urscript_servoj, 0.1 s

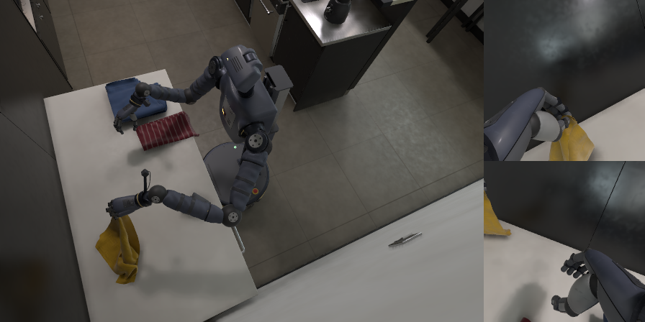R joints 24 17 -2 110 38 -78 15, 588 -175 933, 18 45 -87, 97 8 24, 49, tips 15 16 124, 21 79 125, 4 81 125, -12 80 121, -28 83 109. L joints 64 47 -55 93 36 -49 49, 719 237 1028, 47 -17 -86, -88 -1 -48, 0, tips 16 -50 120, 22 -59 126, 5 -57 125, -13 -52 122, -28 -54 109. Torso joints 660. Base. Camera 482 687 2252, -26 -34 -90, -91 39 11
servoj([0.4119, 0.2883, -0.0296, 1.9221, 0.6696, -1.3604, 0.2700]) # right
rq_move(126) # right
set_thumb([0.015, 0.016, 0.124]) # right
set_index([0.021, 0.079, 0.125]) # right
set_middle([0.004, 0.081, 0.125]) # right
set_ring([-0.012, 0.080, 0.121]) # right
set_little([-0.028, 0.083, 0.109]) # right
servoj([1.1209, 0.8193, -0.9622, 1.6181, 0.6264, -0.8518, 0.8568]) # left
rq_move(255) # left
set_thumb([0.016, -0.050, 0.120]) # left
set_index([0.022, -0.059, 0.126]) # left
set_middle([0.005, -0.057, 0.125]) # left
set_ring([-0.013, -0.052, 0.122]) # left
set_little([-0.028, -0.054, 0.109]) # left
set_torso([0.660])
set_base([0.000, 0.000, 0.0000])

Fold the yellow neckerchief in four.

servoj([0.3957, 0.2825, 0.0013, 1.9209, 0.7116, -1.3462, 0.2688]) # right
rq_move(124) # right
set_thumb([0.015, 0.015, 0.124]) # right
set_index([0.021, 0.078, 0.125]) # right
set_middle([0.004, 0.079, 0.125]) # right
set_little([-0.027, 0.082, 0.109]) # right
servoj([1.1602, 0.8349, -0.9637, 1.7051, 0.6314, -0.8996, 0.9132]) # left
rq_move(254) # left
set_thumb([0.020, -0.078, 0.102]) # left
set_index([0.019, -0.034, 0.114]) # left
set_middle([0.005, -0.046, 0.120]) # left
set_little([-0.028, -0.055, 0.109]) # left
